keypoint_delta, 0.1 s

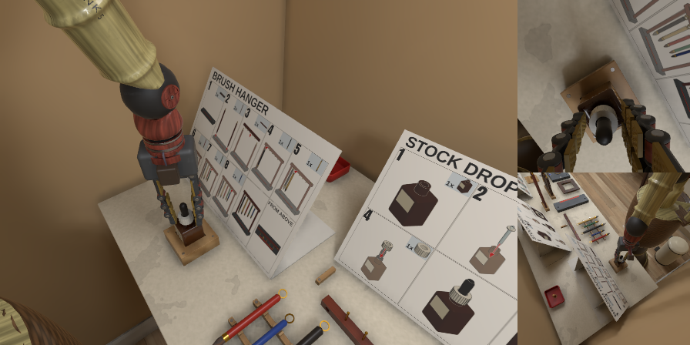R -161 497 415, 0 100 0, 99 0 15, 39. Base. Camera 598, -1 68 73, 100 2 0

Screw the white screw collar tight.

R500499501460499493539499505 B500500500
